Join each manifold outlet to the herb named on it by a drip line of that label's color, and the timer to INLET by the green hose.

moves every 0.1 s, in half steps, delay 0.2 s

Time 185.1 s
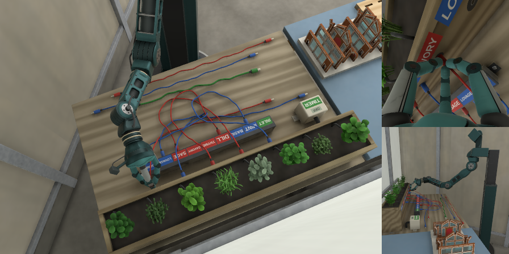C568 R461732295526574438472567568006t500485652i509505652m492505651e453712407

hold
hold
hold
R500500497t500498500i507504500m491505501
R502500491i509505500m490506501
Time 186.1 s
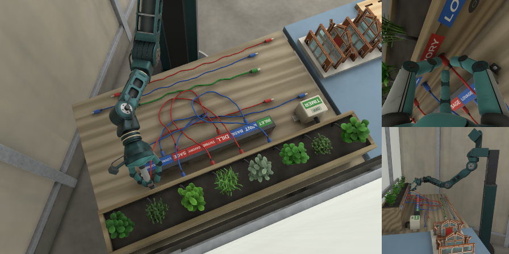C568 R460731295526574438472568568021t500483652i517510652m482510652e453712407

R542436544476494449500m502499500
R567444541478490433500
R580454533488488423500
R581462529496486419500
R573464526500484417500
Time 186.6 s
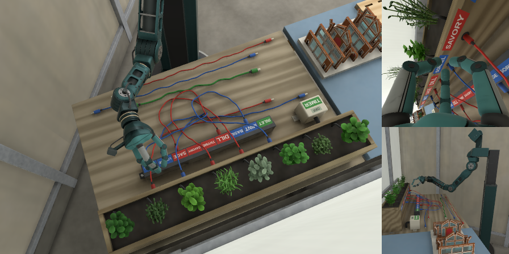C568 R470716306553547429500583556018t500483652i515509652m485509653e453721417

R563468526508484418500
R555470527513484417500
R551474526518484421500
R545480524522484421500
R541482522524482423500
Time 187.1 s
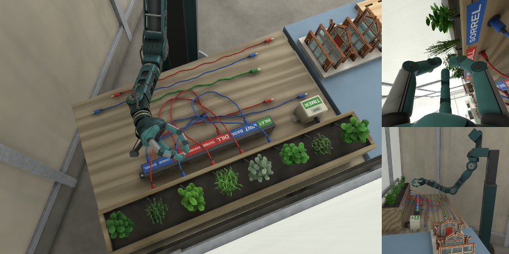C568 R488706313580501439547561563018t500483652i515509652m485509653e459726423

R537486521525480424500
R535490520527480425500
R532492517529480426500
R531494516530478427500
R526496515531478426500
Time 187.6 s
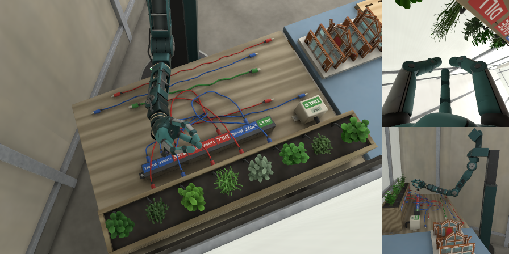C568 R497701318575460448559506581018t500483652i515509652m485509653e465730428

R523500513531480426500
R522502511531482426500
R523504510530482425500
R520508510530482425500
R518512509530484425500
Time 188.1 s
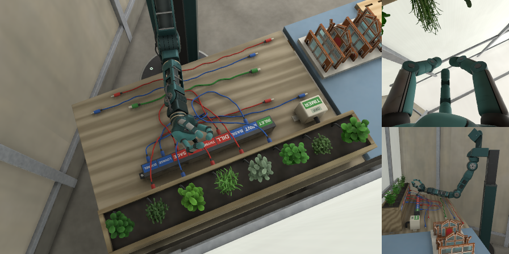C568 R503699322548433444529452583018t500483652i515509652m485509653e470732433

R516518509529486426500
R517522511528488423500
R517524511527490422500
R520530510529492422500
R520536510531490423500
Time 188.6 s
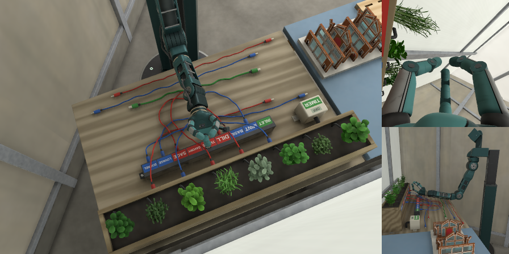C568 R506703324509430429477429567018t500483652i515509652m485509653e476734439

R525542514533490424500
R529548515534490425500
R538552516539488426500
R547556518542488429500
R556560522547486432500
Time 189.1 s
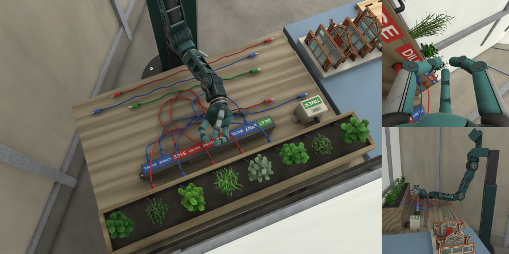C568 R512715327476460412429445544018t500483652i515509652m485509653e480735442

R562562527549482436500
R572560535550478438500
R581558539552476442500
R589550548552472444500
R596540556554468446500
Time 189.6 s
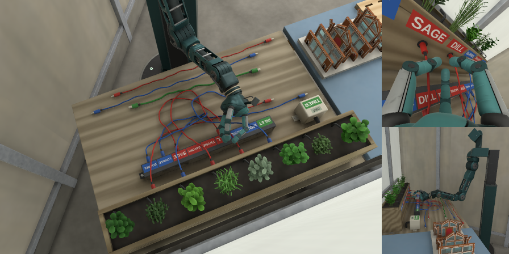C568 R528732334482514403403483515018t500483652i515509652m485509653e483735445

R601524565553464447500
R602508570552462449500
R600502576551460453500m500500499
R598504582553460457500
R597508587555458464500
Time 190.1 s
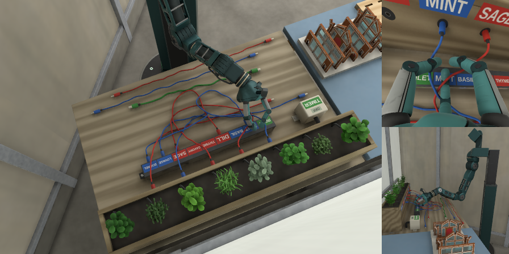C568 R553740350526555421405528489018t500483652i515509652m485509653e485734444

R592512588557456468500
R584518584558458474500t500498501
R578526585560462478500t500496502m497502501
R575534590559466485500m492504503
R563536573550476490500
